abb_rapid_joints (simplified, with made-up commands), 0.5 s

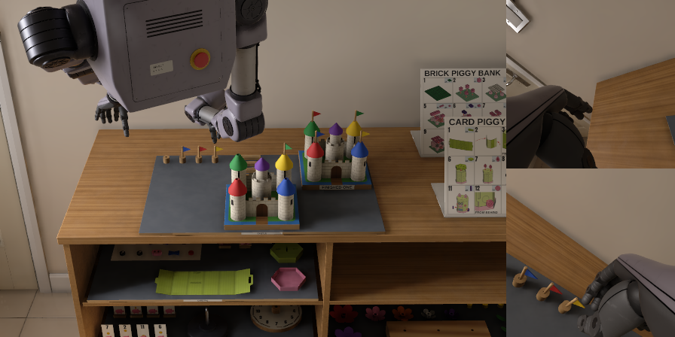R joints 3 5 74 -21 -48 46, 484 -369 126, 0 -1 -100, 82 -57 0, 14, tips 15 32 124, 22 61 125, 5 61 125, -11 40 66, -27 37 59. L joints 53 -23 8 136 33 -135, 615 -95 184, 0 0 -100, -100 0 0, 96, tips 15 12 123, 26 -105 124, 5 -106 125, -16 -106 122, -40 -102 103. Torso joints 709. Base. Camera -1355 562 1251, 74 -43 -52, -51 -86 -1
T_ROB_R: MoveAbsJ [3.4,5.2,73.8,-21.5,-48.3,46.0], v10, fine, tool0;
T_ROB_R: g_MoveTo 13.8;
T_ROB_R: Set_thumb [14.9,32.3,124.3];
T_ROB_R: Set_index [21.7,61.1,125.0];
T_ROB_R: Set_middle [5.0,61.0,124.9];
T_ROB_R: Set_ring [-11.3,39.9,65.7];
T_ROB_R: Set_little [-27.0,37.3,59.3];
T_ROB_L: MoveAbsJ [53.1,-23.4,8.0,136.2,33.4,-134.5], v10, fine, tool0;
T_ROB_L: g_MoveTo 96.0;
T_ROB_L: Set_thumb [15.0,12.0,123.1];
T_ROB_L: Set_index [25.9,-105.4,124.4];
T_ROB_L: Set_middle [5.0,-106.2,125.3];
T_ROB_L: Set_ring [-16.1,-106.3,121.7];
T_ROB_L: Set_little [-39.7,-102.0,103.2];
Set_torso [708.8];
Set_base [0.0,0.0,0.0];

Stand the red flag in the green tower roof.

T_ROB_R: MoveAbsJ [12.1,3.5,59.2,-22.2,-40.7,43.8], v150, fine, tool0;
T_ROB_R: g_MoveTo 13.4;
T_ROB_R: Set_thumb [15.0,32.1,124.3];
T_ROB_R: Set_index [22.1,60.7,125.0];
T_ROB_R: Set_middle [5.0,61.1,124.9];
T_ROB_R: Set_ring [-11.5,40.5,65.1];
T_ROB_R: Set_little [-27.1,37.6,59.1];
T_ROB_L: MoveAbsJ [53.2,-23.4,7.9,136.3,33.4,-134.5], v10, fine, tool0;
